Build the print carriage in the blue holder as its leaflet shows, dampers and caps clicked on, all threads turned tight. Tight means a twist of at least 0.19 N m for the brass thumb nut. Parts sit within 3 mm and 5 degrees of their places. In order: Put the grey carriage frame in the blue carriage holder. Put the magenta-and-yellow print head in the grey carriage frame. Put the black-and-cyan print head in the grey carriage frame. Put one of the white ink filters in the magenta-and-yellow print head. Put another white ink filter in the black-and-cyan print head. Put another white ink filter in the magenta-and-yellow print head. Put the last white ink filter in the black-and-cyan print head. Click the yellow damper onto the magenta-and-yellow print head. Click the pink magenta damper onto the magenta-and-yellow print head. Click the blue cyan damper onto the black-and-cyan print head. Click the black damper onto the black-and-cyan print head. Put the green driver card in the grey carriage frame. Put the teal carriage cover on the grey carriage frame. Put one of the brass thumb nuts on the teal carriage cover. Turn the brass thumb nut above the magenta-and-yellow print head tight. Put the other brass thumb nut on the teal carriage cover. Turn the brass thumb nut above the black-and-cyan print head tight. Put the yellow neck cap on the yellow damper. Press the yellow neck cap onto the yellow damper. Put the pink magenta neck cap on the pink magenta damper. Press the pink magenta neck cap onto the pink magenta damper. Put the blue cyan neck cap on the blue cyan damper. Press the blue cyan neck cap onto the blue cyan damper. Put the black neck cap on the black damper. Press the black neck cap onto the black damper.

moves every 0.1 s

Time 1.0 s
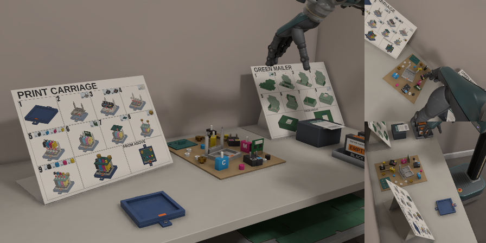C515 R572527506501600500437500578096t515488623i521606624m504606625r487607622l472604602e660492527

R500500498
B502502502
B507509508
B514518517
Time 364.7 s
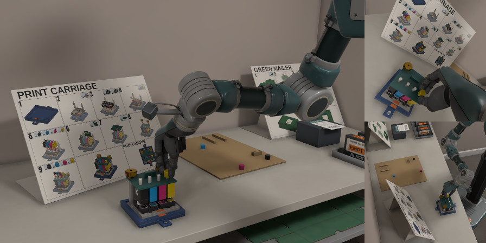C515 R493583455500600500451500587010t515533625i525559626m506558625r490543556l478542551e577543477

Rt500499500i500501500m500502500
Rt500498500i500502500m500502500
Rt500498500i500502500m500503500
Rt500496500i500505500m500505500r500499501l500499501
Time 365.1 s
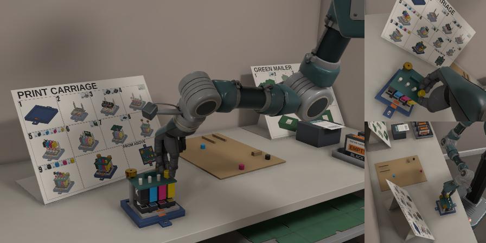C515 R493583455500600500451500587015t514531625i525561626m506560625r490543556l478542551e577543477

Rt500498499i499504499m500503500r500499502l500500503
Ri499502499m500502500r500498506l500499504
Rt501501500r500499504
Ri500499500l501497504
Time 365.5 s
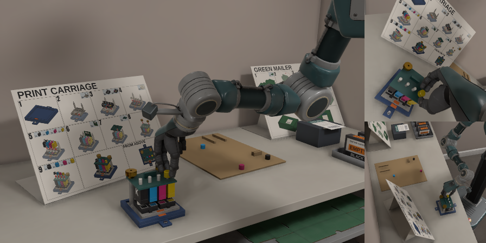C515 R493583455500600500451500587019t515530624i524564625m506563625r490541561l478541555e577543477

R500498498r500498503l501498503
R500495498r500498503l501499503
R501492499r500499503
R501491499r500500502l500500502
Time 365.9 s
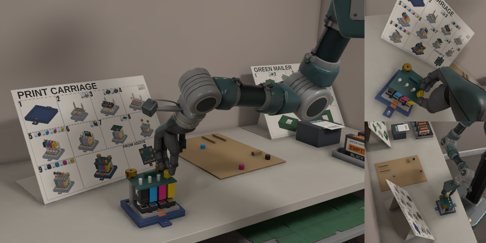C515 R493580455500600500451500587018t515530625i524563625m506563625r490539564l479539559e576542477

hold
Rr500501501
Rr500501501
hold
R500499499t500498500i500502500m500502500
R499498501501500501500t500492500i500508500m500508500
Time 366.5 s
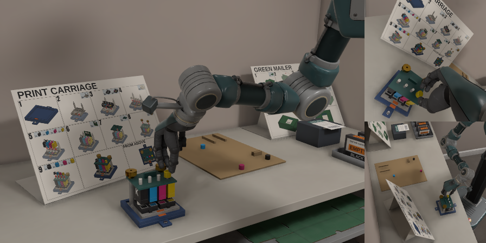C515 R493580455500600500451500587019t515530625i524564625m506564625r490540566l478539560e576542477

R497496504502500502500t500487500i500513500m500513500
R495496508503500503500t500484500i500516500m500516500e499495508
R494496512503500504500t500486500i500514500m500514500
R493497513503500504500
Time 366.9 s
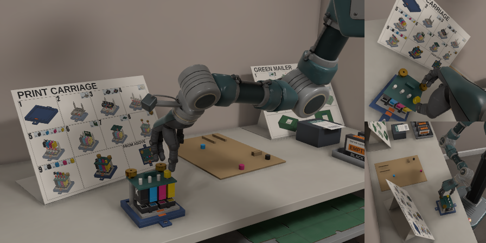C515 R491578459496600503451495587052t515514625i524581626m506581625r490540566l478539560e576541480

R492498513503500504500
R494500510503500503500
R496501506502500502500
hold
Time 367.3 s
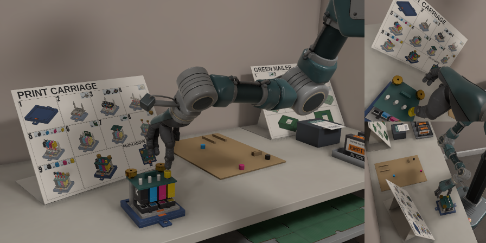C515 R488578464492599507452490587060t515510625i524584626m506584625r490540566l478539560e576540481

R500500500501500501500
hold
hold
R501501498
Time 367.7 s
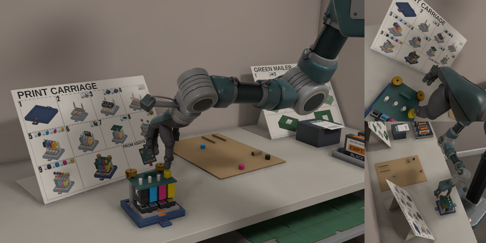C515 R488578465491599508452489587060t515510625i524584626m506584625r490540566l478539560e577540482

R501503497
R501506497
R501508498
R502511499
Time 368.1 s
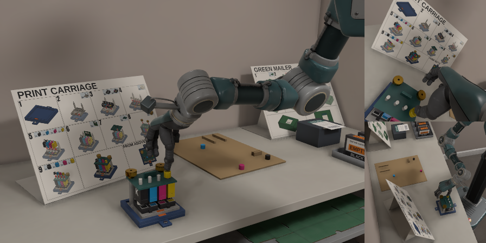C515 R488579464491599507452489587059t514510625i524584626m506584625r490540566l478539560e577540481

R502515499500500499500t501499500
R503517499
R503519499t501497500
R503519500
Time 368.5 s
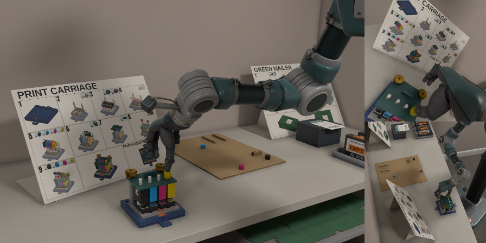C515 R488580464491599505451491587057t514512623i524584626m506584625r490540566l478539560e577540481

Rt502495501
hold
R502518500t502494501
hold
R502514500t502493501
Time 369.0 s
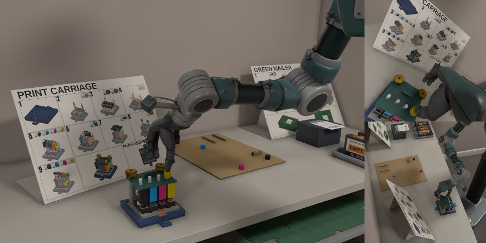C515 R488580464491600504451492587058t514512623i524584626m506584625r490540566l478539560e577540481

R501509499t502493502
R500504499
R500500499t501493501e498499502
R501497498
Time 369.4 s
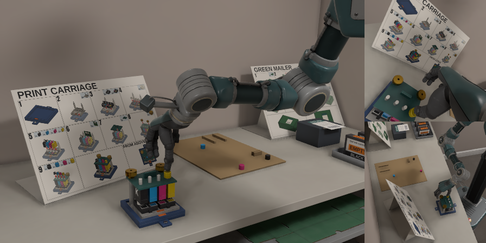C515 R488579464492600505451492587060t515509625i524584626m506584625r490540566l478539560e577540481

R501495498
R501495498t500501500
Rt499504500
hold
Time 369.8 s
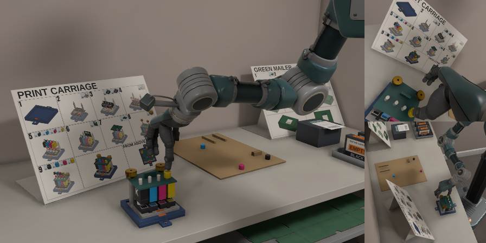C515 R488578464492599507452490587063t516506625i524584626m506584625r490540566l478539560e576540482

Rt499503499
R501499499
R503496500
R506492504
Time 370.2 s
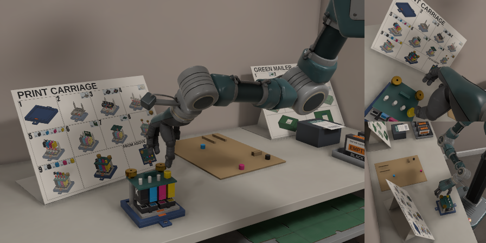C515 R489577465491599507451490587060t515509624i524584626m506584625r490540566l478539560e577540482

R515494513
R525499522500500499500
R534504529499500499500e535489526
R538508533498500499500e541484529
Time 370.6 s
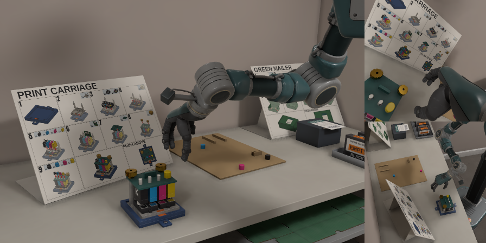C515 R500577475492600506451491587060t515509624i524584626m506584625r490540566l478539560e587537489

R540511536498501498500e544480527
R540512535e543477525
R539512535499500498500e542473524
R539513535e540470523
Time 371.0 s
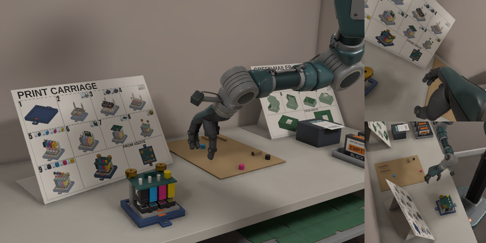C515 R517583490495600504452495587060t515509624i524584626m506584625r490540566l478539560e606528500

R539514535499500498500e537467521
R539514535499500498500e533465520
R539515534499500498500e529463518
R538516534499500499500
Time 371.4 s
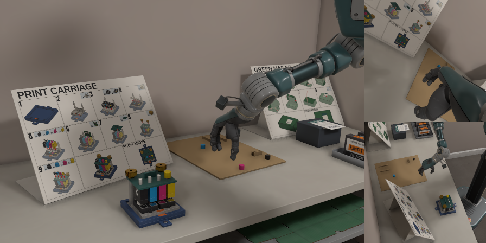C515 R534589505498600502451497587060t515509624i524584626m506584625r490540566l478539560e620513508

R535516531499501499500
R531516527499501499500
R524516521499500499500
R517515515
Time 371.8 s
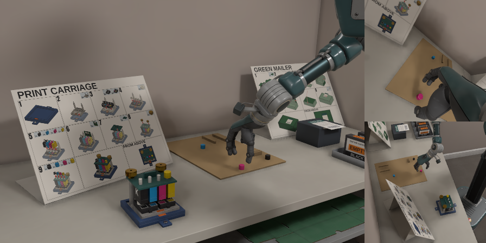C515 R547596515499600500452500588060t515509624i524584626m506584625r490540566l478539560e627503511

R509513507
R503510501
hold
hold
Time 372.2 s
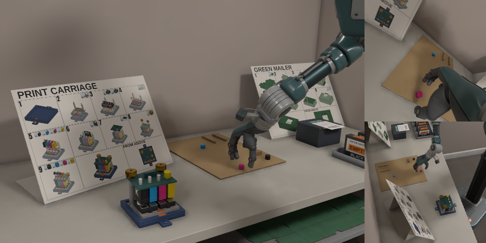C515 R548600517499600500452500588060t515509624i524584626m506584625r490540566l478539560e627504510

hold
R500500499t500503500i500498500m500497500
R500501499500500499500t500509500i500492500m500492500
Rt500513500i500488500m500488500
Rt500512500i500488500m500488500
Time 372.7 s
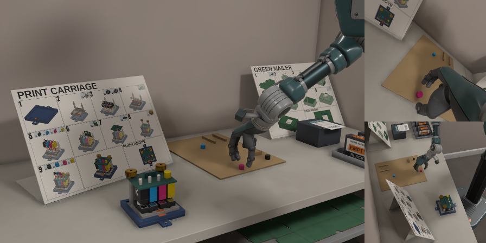C515 R548600517500600500452500588041t515519624i524575626m506575625r490540566l478539560e627504510

Rt500509500i500494500m500495500
R500500499t500502500i500495500m500495500
Rt500502500
Rt500499500m500499500
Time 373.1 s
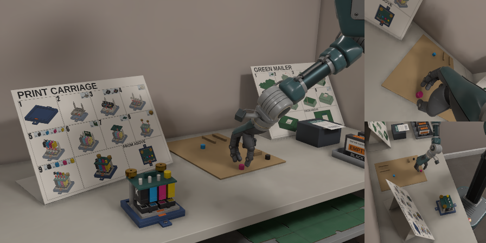C515 R548600517500600500452500588030t515524624i524568626m506569625r490540566l478539560e627504510

Rt500505499i499496499m500497499r500500499l501500498
R501501499t500499500i500499500m500499500r500500501l501500500
R501503499t500504499i500498499m500497499r500500499l500500499
R500504498t500500501i500501500m500501500r500500501l500500501
R500505498t500502500i500499500m500499500r499500500
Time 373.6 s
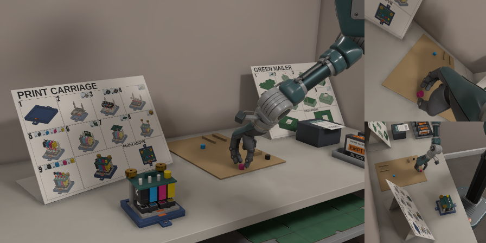C515 R548602517500600500452500588025t515526624i524567625m506567625r490540566l479539559e627505510

R500506499t500505499i500498499m500497499r500500498l500501498
R500505499t500499500i500501500m500501500r500500501l500501500
R500503499r500500501
Rl500500501
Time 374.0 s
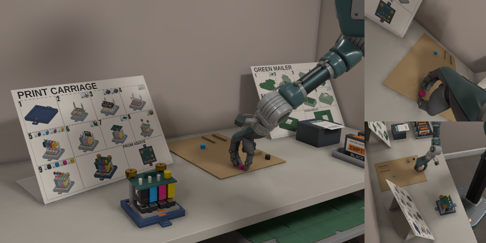C515 R548604517500600500452500588026t515526624i524567625m506567625r490540566l478540559e627507509

Rm500501501
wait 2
Rt500505500i500496500m500495500
hold
Rm500494499
Rt500504500i500496500m500495500
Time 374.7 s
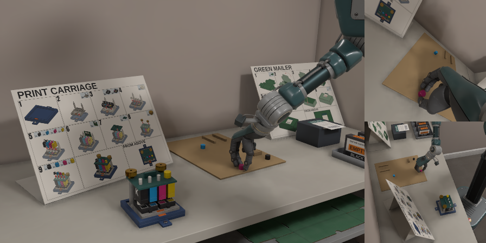C515 R548604517500600500452500588018t515530624i524564625m506563625r490540566l478540559e627507509

Rm500495500
Rt500503500i500496500m500495500
Rt500504500i500496500m500495500
Rt500499500i500496500m500499500
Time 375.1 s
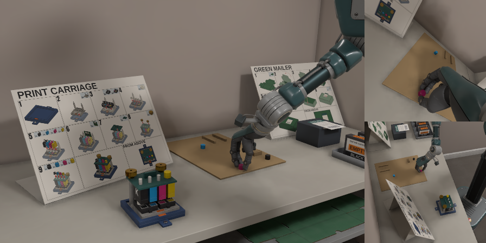C515 R548604517500600500452500588012t515532624i524560625m506558626r490540566l478540559e627507509

Rt500502500i499500500m500499500
Rt500506498i499499499m500497498r500500499l501500499
Rt501510497i499498499r500500497l501500497
Ri500497499
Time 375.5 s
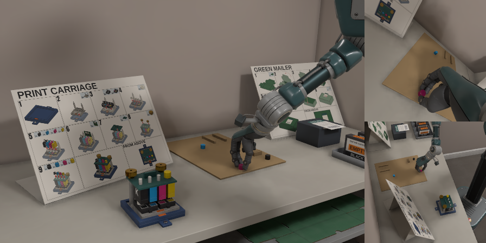C515 R548604517500600500452500588010t515533624i523560625m507557625r490540565l479540558e627507509

R500497498i500496499m500496499r500500497
R500491497t500507498m499495498r500500497l501500498
R495485493l501500498
R487481484i499495499r500500497l500500498
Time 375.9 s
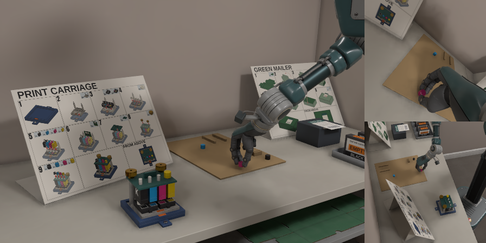C515 R547601516500600500452500588009t515534624i524560625m506557625r490540561l479540555e627505509

R478479474r500500497l500500498
R471479465e485518495
R467480461r500501498l500501498e480525492
R465481460e476530488
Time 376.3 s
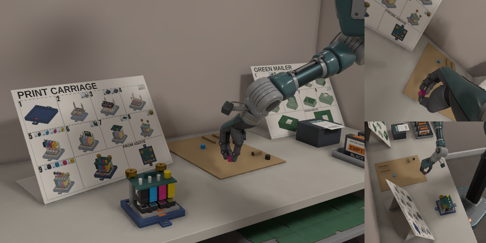C515 R535592503500600500452500588009t515534624i524559626m506557625r490540559l479540553e621513507

R465482460e473532485
R465483460r500501499l500501499e469531483
R466484460e466530481
R466484459e462528479
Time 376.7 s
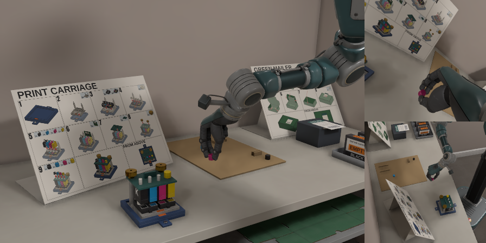C515 R520585487500600500452500588009t515534624i524559626m506557625r490541557l478541552e608527500

R465484459r500501499e459525477
R465484459e457522475
R465486459e456519473
R465487459e455516472
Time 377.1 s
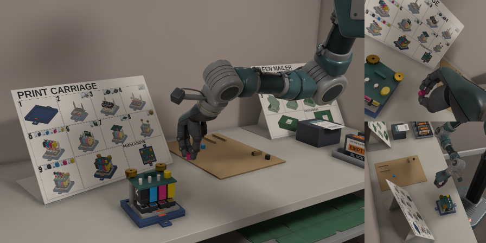C515 R505578470500600500452500588009t515534624i524559626m506557625r490542557l478542552e589537490

R467490461e457512472
R469494464e462508473
R474500469e470505476
R481507477
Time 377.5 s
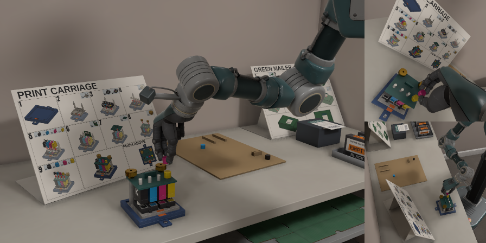C515 R491575456500600500452500588009t515534624i524559626m506557625r490542557l478542552e572541479

R489511485
R496511493
R500507498m500497499r499501500
hold
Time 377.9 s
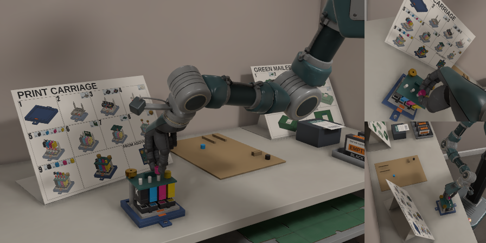C515 R488580452500600500452500588009t515534624i524559626m506557625r490542557l478542552e570542475

hold
hold
R500501499
hold
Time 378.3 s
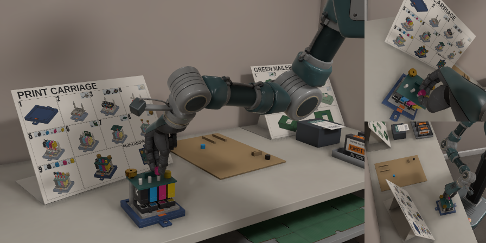C515 R488580452500600500452500587009t515534624i524559626m506557625r490543557l478542552e570542475

R501501499
R501502499
R501503499
R501503499
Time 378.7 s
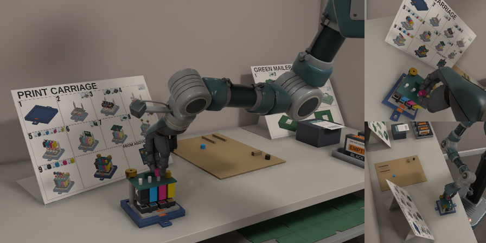C515 R488581453500600500452500587009t515534624i524559626m506557625r490543557l478542552e571542475

R500503499
R500503499
hold
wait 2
R501501498
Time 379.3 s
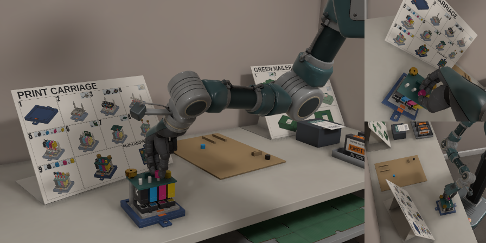C515 R488582453500600500452500587009t515534624i524559626m506557625r490543557l478542552e571542475

R501502498
R500502499
R500501499t500506499i499495498
hold
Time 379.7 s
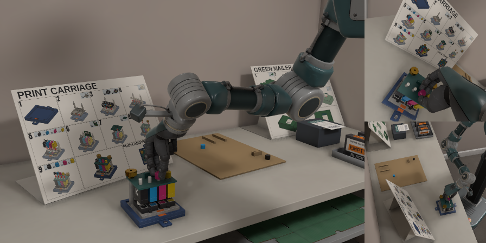C515 R488583453500600500452500587009t515534624i524559625m506557625r490543557l478542552e571542475

hold
Rt500504499i500498500m500499500
Rt500501499i500501500m500501500
Rt500500499i500501500m500501500
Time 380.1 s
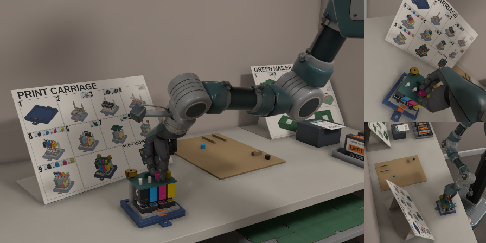C515 R488583453500600500452500587011t514533625i524559626m506557626r490543557l478542552e571542475

Rt500499500i500502500m500502500
Rt500498500i500502500m500502500
Rt500497500i500503500m500503500
Rm500503500r500500501l500500501
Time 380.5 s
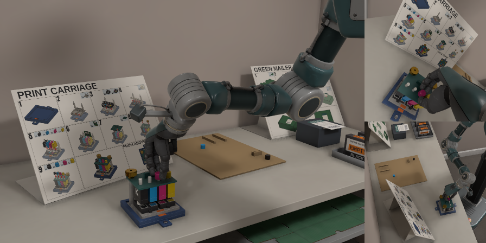C515 R488583453500600500452500587015t514531624i524562625m506560626r490543557l478542552e571542475

Rt501500500m500504500r500500502
R501499499l500500501
R501496499i500502500l500500501
R500493499r500499501
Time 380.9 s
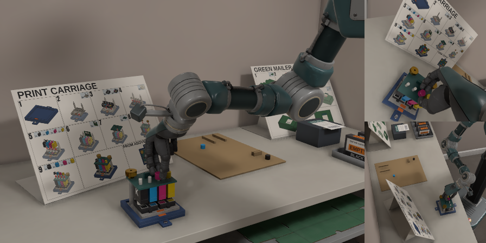C515 R488582453500600500452500587018t515530624i524563625m506564626r490543559l478542553e571542475

R500491499r500500502l500500502
R500493498r500500502l501497503
Ri500499500r500500502l501498503
Rr500500502l501499502
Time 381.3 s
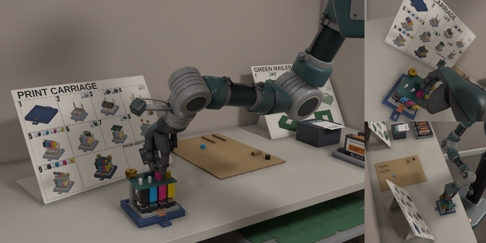C515 R488580452500600500452500587018t515531624i524563625m506564626r490542561l478539556e571542475

R501499499r500500502l501500502
Rr500500502
R500499500501500500500t500494500i500506500m501506499r500500502l500500502
R498498503501500501500t500488500i500512500m501511499l500500502
R496496506502500502500t500484500i500516500m500516500r500499501
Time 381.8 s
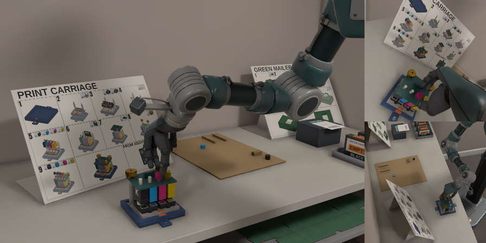C515 R487579454499600501452499587034t515523624i524571625m507572625r490542564l478539559e570542475

R494495510503500504500t500484500i500516500m500515500r500499501
R493496512504500504500
R493498513504500504500m500505500r500499501e499495510
R494500511503500504500
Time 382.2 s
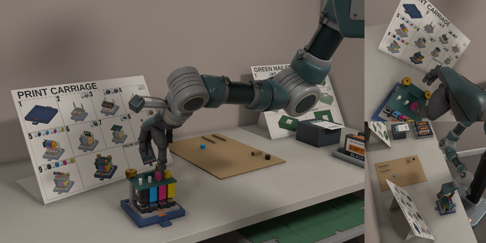C515 R484578460493600506452491587059t515510624i524584625m506584625r490541565l478539559e570540478

R495501508502500503500r500499501
R497501504
hold
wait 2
R501501499
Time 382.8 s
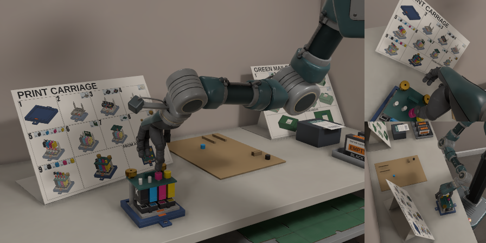C515 R483578462491599507452489587060t515509624i524584625m506584625r490540566l478539559e570540480

R502502498
R502505498
R502508498
R502511499
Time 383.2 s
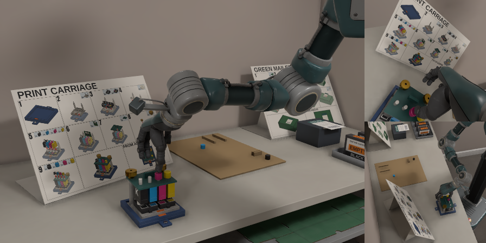C515 R483579461491599507452489587060t515510624i524584625m506584625r490540566l478539559e571540479

R502514499
R502517500
R503519500t501499501
R503519500t501498501
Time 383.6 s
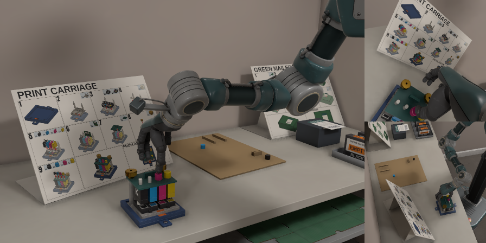C515 R483580461491599505452491587059t514511623i524584625m506584625r490540566l478539559e571540479

hold
hold
R502514500t502497502
R502509500t502496502
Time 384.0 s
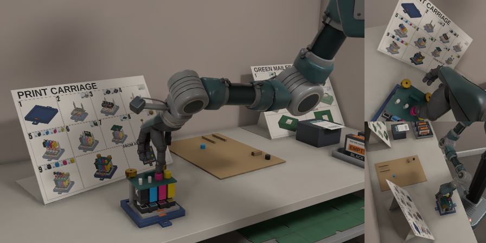C515 R483580461491600504452492587058t515511624i524584625m506584625r490540566l478539559e571540479

R501504500
R500501500t501495501
R500498499t501496500
R501495498
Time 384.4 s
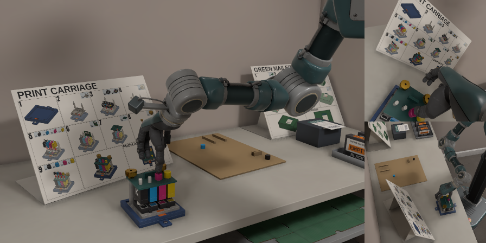C515 R483579462492600506452491587061t515508625i524584625m506584625r490540566l478539559e571540479

hold
Rt500502499
Rt499503499
hold
R501499499
